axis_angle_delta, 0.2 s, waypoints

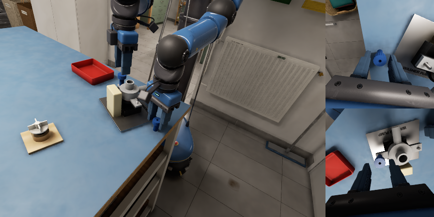R 558 -31 139, 0 0 -100, 56 83 0, 42. L 618 144 41, 0 0 -100, -36 -93 0, 42. Base. Camera 1025 274 418, -76 -23 -61, -41 90 17

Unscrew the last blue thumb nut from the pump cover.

right position: 0.0 0.0 -0.6; rotation: 0.00 0.01 -1.00 9.9
left position: 0.4 1.3 5.5
